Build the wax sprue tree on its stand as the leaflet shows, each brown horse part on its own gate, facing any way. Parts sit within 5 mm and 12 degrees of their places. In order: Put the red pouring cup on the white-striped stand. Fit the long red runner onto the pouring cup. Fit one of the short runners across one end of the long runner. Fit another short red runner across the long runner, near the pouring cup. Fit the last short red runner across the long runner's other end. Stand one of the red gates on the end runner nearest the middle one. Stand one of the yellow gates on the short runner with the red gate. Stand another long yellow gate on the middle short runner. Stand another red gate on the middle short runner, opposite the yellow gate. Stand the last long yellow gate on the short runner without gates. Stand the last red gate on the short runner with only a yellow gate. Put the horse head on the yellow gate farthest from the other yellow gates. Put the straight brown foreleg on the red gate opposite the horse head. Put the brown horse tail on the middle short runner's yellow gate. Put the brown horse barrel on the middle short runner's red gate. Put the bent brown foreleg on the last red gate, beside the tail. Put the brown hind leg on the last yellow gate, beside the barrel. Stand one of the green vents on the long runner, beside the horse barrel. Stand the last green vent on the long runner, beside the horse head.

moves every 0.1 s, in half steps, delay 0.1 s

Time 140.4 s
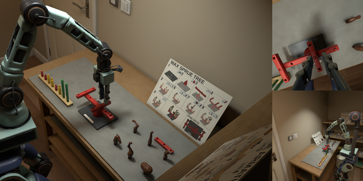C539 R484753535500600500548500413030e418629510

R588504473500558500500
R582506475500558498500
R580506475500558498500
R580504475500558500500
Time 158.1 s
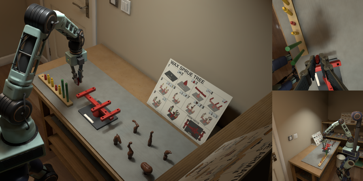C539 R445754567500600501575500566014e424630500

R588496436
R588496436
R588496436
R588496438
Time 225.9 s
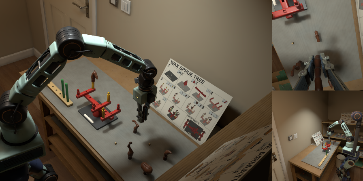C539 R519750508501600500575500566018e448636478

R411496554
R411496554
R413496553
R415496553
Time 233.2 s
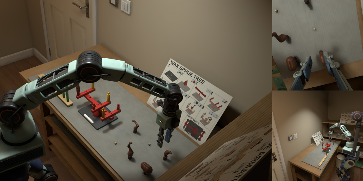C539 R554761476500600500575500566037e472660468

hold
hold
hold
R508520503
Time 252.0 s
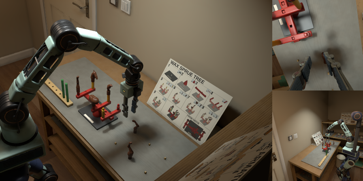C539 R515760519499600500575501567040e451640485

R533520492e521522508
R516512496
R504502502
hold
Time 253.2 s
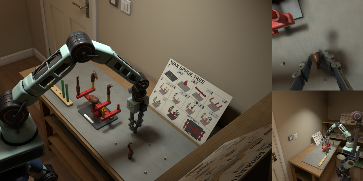C539 R520782517500600500575500566040e461652489

R500526502
R500512500
hold
hold
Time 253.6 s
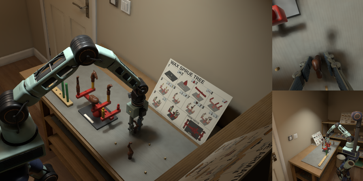C539 R520785517500600500575500566040e463654489

R500500500500500500460
hold
hold
hold
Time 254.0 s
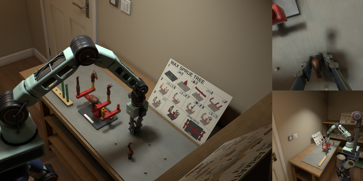C539 R520785517500600500575500566022e463654489

hold
hold
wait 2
R500482500
R500460500
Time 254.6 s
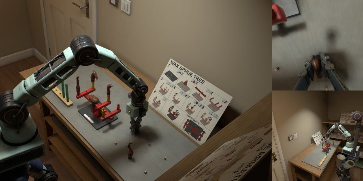C539 R520784517500600500575500566018e462653489

R500440500
R498428500
R494424503
R487420507
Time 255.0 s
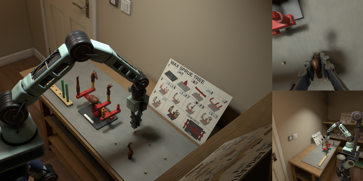C539 R519771517501600500575499566018e456645486

R474420517
R459424527
R442438536
R430450544500502502500
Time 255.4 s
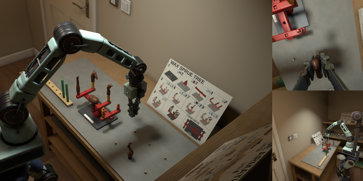C539 R510753522501600500575499566018e445636485

R428460544e447470512
R438472539
R457494529
R475510515
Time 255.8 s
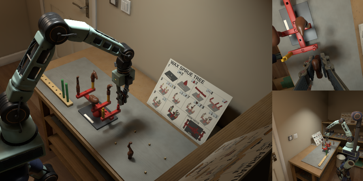C539 R498747530500600500576499565018e436631487

R489512507
R496504502500500500500
hold
R500500500
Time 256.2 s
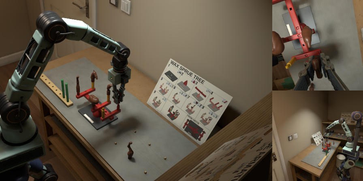C539 R495748532500600500576500565018e435631488

R500502500
R502510502
R502516502
R502518502
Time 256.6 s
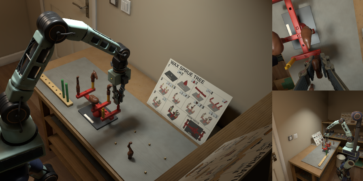C539 R496750532500600500576500565018e436632488

R502518502
R500520500
R500520500
R500512500
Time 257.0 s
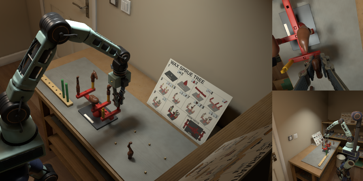C539 R496755532500600500576500565018e438633489

hold
hold
R500500500500500500513
hold
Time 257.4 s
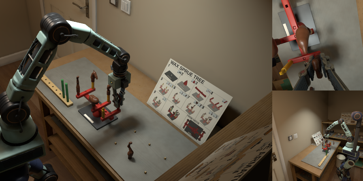C539 R496755532500600500576500565019e438633490

hold
hold
hold
hold
R500480500
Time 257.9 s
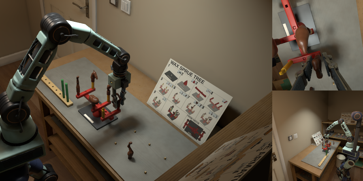C539 R496755532500600500576500565031e439633490

R500458500
R500438500
R500426500
R500424498
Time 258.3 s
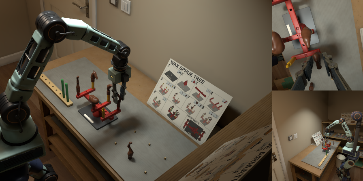C539 R496740532500600500576500565031e434630486

R502426496
R508440477
R515462454498500500503
R523498431
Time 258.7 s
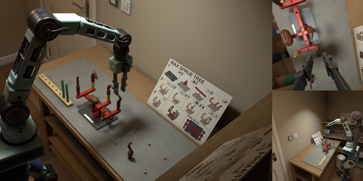C539 R498729525501600500576500565033e429626482

R527532417500500500506
R529546410
R529546410500498500504
R529546410
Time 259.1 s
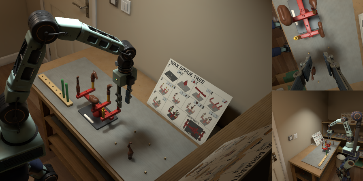C539 R504738508500600500575500566041e432627477

R529544410500500500503
R529544410498500500500
R529544410
R528542419
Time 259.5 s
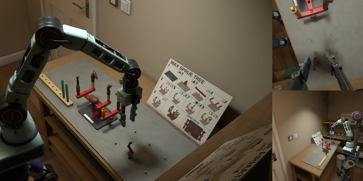C539 R511749485500600500575500566044e439629472

R523534431500498500503
R517526448
R512518463
R506508481
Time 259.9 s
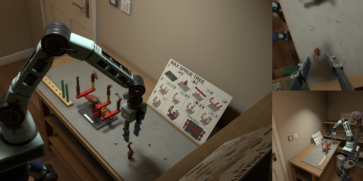C539 R514754476499600500574500567047e444632468

hold
hold
hold
R498518500
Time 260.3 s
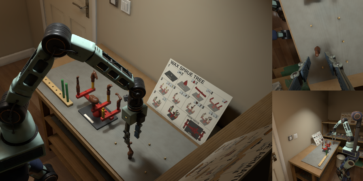C539 R514754475500600500574500567047e444632468

R498538498
R500556500
R500568500
R500576500
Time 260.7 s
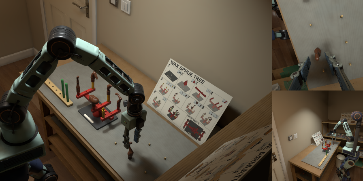C539 R514766475500600500575500567047e450636468

R500572500e537530510
R500560500e529526511
R500548500
R500532500
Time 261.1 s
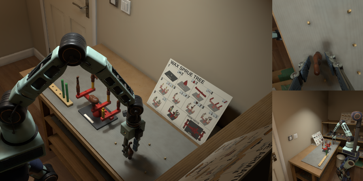C539 R514780474499600500575501567047e457642470

R500520500
R500512502
hold
hold
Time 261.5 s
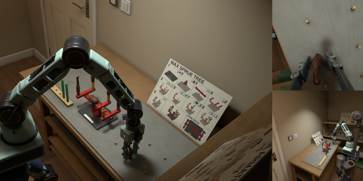C539 R514782475500600500575500567047e459644470

R500498500500500500460
R500498500500500500460
R500500500500500500460
R498500500500500500464
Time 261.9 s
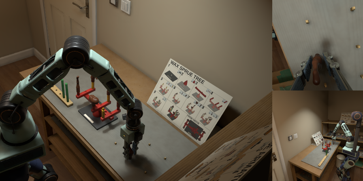C539 R514782475500600500575500567025e459644470

hold
hold
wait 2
R500484498
R498466500
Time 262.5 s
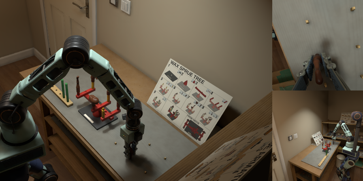C539 R514781475500600500575500567024e458643470

R491448509
R482440522
R466438540
R453442553500500500500
